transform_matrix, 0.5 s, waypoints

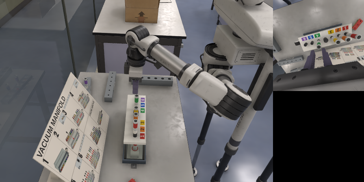R 602 95 251, 0 0 -100, 14 99 0, 23. Base. Camera 680 800 827, -9 -76 -64, -100 9 3
matrix: -0.990 0.144 0.000 0.602 0.144 0.990 0.004 0.095 0.001 0.004 -1.000 0.251; gripper: 0.023
base: 0.000 0.000 0.000

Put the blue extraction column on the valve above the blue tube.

matrix: -0.990 0.144 0.000 0.602 0.144 0.990 0.002 0.096 0.000 0.002 -1.000 0.251
base: 0.007 0.057 -0.114
